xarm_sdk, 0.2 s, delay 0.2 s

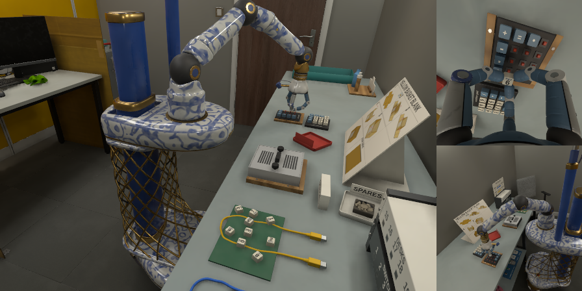R 431 403 49, -1 0 -100, 27 96 0, 18, tips 0 -18 132, 15 8 132, -14 8 133. Base. Camera 492 -889 521, -28 83 -48, 94 33 2
arm.set_servo_cartesian([431.0, 403.5, 48.8, -179.8, -0.5, 164.4])
arm.set_gripper_position(109)
arm.move_thumb(0.0, -18.4, 132.2)
arm.move_index(15.2, 8.0, 132.3)
arm.move_middle(-13.6, 8.2, 132.8)
base.move(0.0, 0.0, 0.0)

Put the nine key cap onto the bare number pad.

arm.set_servo_cartesian([431.4, 402.8, 35.4, -179.8, -0.4, 165.1])
arm.set_gripper_position(21)
arm.move_thumb(0.0, -16.2, 131.0)
arm.move_index(11.2, 6.6, 130.5)
arm.move_middle(-10.6, 6.2, 130.8)
base.move(-0.1, -0.1, 0.0)
